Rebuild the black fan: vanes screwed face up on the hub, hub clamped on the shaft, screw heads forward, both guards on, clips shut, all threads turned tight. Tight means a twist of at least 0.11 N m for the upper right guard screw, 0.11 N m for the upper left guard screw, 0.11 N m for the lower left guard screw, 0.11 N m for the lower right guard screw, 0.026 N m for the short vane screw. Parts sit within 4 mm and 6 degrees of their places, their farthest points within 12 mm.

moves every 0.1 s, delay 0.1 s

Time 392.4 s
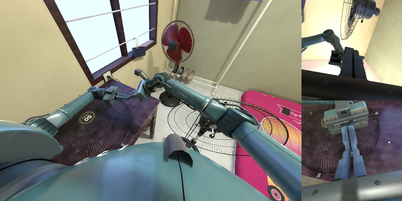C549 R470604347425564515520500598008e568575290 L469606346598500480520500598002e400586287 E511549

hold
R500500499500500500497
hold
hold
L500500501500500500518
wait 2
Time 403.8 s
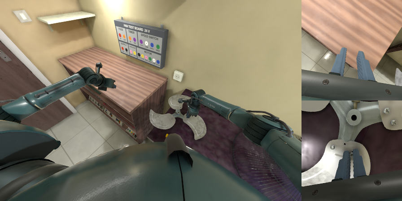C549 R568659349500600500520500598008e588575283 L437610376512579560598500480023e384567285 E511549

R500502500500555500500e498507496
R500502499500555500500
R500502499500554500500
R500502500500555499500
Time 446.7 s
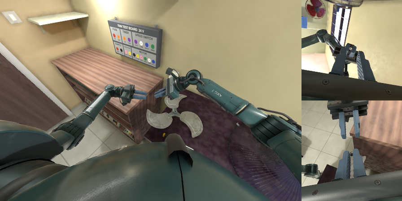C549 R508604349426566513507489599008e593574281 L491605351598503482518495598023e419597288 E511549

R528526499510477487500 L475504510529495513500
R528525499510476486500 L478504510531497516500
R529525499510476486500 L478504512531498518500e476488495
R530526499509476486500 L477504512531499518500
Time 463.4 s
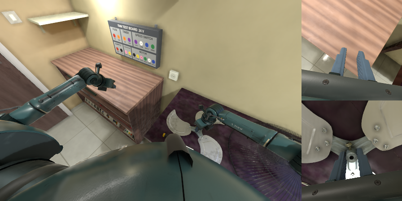C549 R579659324499600502593501537023e611579260 L437610376512579561598500481023e386574283 E511549

hold
hold
hold
hold
R500493499
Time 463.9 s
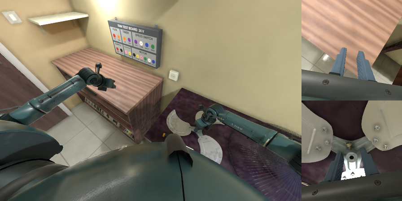C549 R579659324499600502593501537036e611579260 L437610376512579561598500481023e386574283 E511549

R500486499
R500482500
R500483500
R500489500
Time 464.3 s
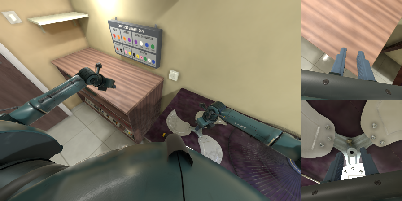C549 R579653324499600502593500537036e613577259 L437610376512579561598500481023e386574283 E511549

R500496500
hold
hold
hold
L511502498505504494540
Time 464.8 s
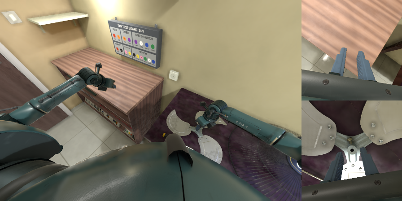C549 R579652324499600502593501537036e614576259 L437610376512579561598500481023e386574283 E511549

L524505496510508488540
L537508492516513481540
L546508491520516477537
L551509488524518477500e500513484
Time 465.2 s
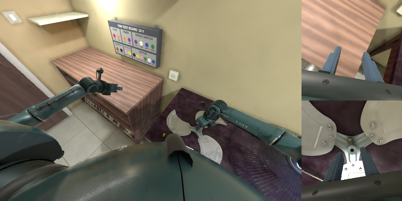C549 R579652324499600502593501537036e614576259 L449612374536563569593485466049e384576277 E511549

L554509487526518479500e506512495
L556510484526519483500
L560511481526520487500e524524508
L562514479525520494500e530526513
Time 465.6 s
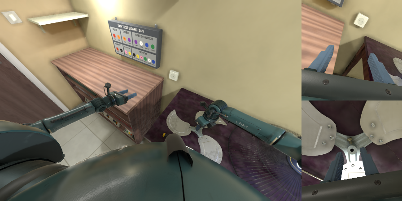C549 R579652324499600502593501537036e614576259 L472617368568523570574479435073e387582274 E511549

L564516477522521500500e533521519
L564518478517521508500
L564521478511522514500
L563523477505523520500
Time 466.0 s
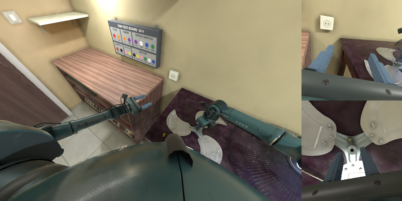C549 R579652324499600502593500537036e614576259 L495623360584507553553500416073e400590282 E511549

L559524477499523524500
L553523479495522525500e538455561
L546521481492520525500e549449558
L540526483490519523500e563454548
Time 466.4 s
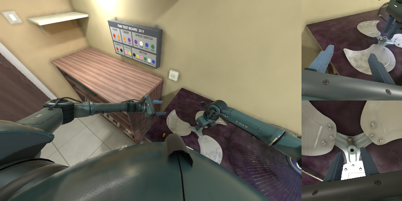C549 R579652324499600502593500537036e613576259 L523634349590538520516512402073e414579304 E511549

L536533484489518521500e573466532
L530535487491512516500
L524532490496505508500
L515524493
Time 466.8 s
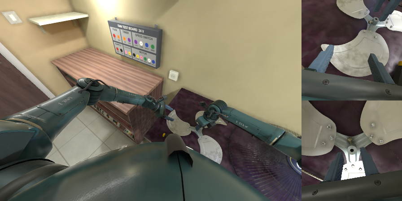C549 R579652324499600502593501537036e613576259 L537648343579561495493501400073e441566317 E511549

hold
L501502500500500500500
hold
hold
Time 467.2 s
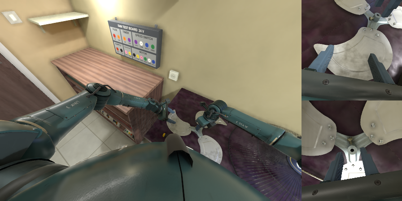C549 R579652324499600502593501537036e613576259 L540652342579562495493500400073e447571316 E511549

L500501498
L499504495500499500500
L497508491
L497507493500499500500
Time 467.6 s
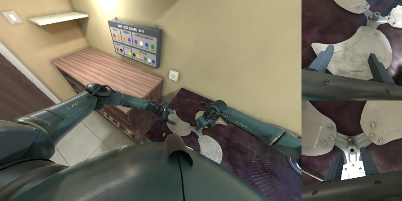C549 R579652324499600502593501537036e613576259 L540653341579562495494500400073e447571315 E511549

hold
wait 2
L500501500
L500504500
L501507500
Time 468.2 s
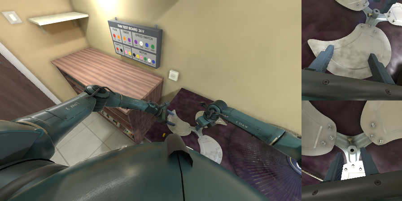C549 R579652324499600502593501537036e613576259 L539655340579562496494500400073e446573315 E511549

L500507500
L500507500
L500507499
L500507500
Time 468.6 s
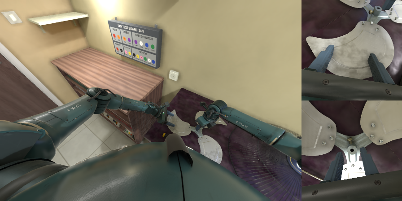C549 R579652324499600502593501537036e613576259 L539658340579562495494500400073e447575313 E511549

L499508500
L499509500
hold
L498509499
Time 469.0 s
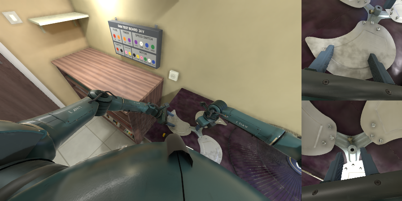C549 R579652324499600502593500537036e614576260 L540659340580560496494501400072e448577313 E511549

hold
hold
L498511499
L498513499
L497515499
